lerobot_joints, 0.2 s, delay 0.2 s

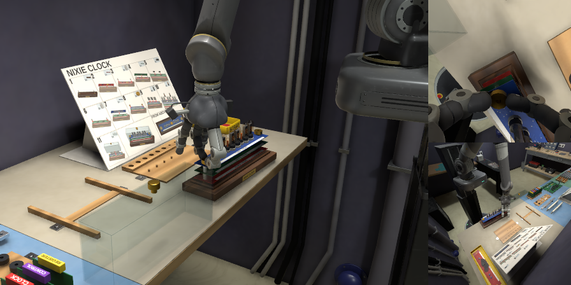R joints -19 38 -6 128 10 17 45, 453 99 87, 0 0 -100, 67 -74 0, 17, tips 0 -23 157, 30 103 173, 0 18 158, -30 103 173. Torso joints 890. Base. Camera 135 1078 541, 27 -89 -36, -95 -30 3
{"j1.pos": -19.4, "j2.pos": 38.5, "j3.pos": -5.8, "j4.pos": 127.6, "j5.pos": 10.0, "j6.pos": 16.9, "j7.pos": 44.7, "grip.pos": 11, "thumb_x.pos": 0.0, "thumb_y.pos": -22.6, "thumb_z.pos": 156.6, "index_x.pos": 30.3, "index_y.pos": 103.2, "index_z.pos": 172.7, "middle_x.pos": 0.0, "middle_y.pos": 18.0, "middle_z.pos": 158.4, "ring_x.pos": -30.3, "ring_y.pos": 103.5, "ring_z.pos": 172.7, "t1.pos": 890.3, "forward.pos": 0.0, "left.pos": 0.0, "turn_left.pos": 0.0}

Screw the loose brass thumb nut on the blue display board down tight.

{"j1.pos": -22.3, "j2.pos": 38.7, "j3.pos": -8.8, "j4.pos": 127.8, "j5.pos": 17.6, "j6.pos": 17.2, "j7.pos": 54.8, "grip.pos": 15, "thumb_x.pos": 0.0, "thumb_y.pos": -25.9, "thumb_z.pos": 156.6, "index_x.pos": 30.3, "index_y.pos": 106.3, "index_z.pos": 170.9, "middle_x.pos": 0.0, "middle_y.pos": 20.8, "middle_z.pos": 158.7, "ring_x.pos": -30.3, "ring_y.pos": 104.2, "ring_z.pos": 173.0, "t1.pos": 890.2, "forward.pos": -0.1, "left.pos": 0.0, "turn_left.pos": 0.0}
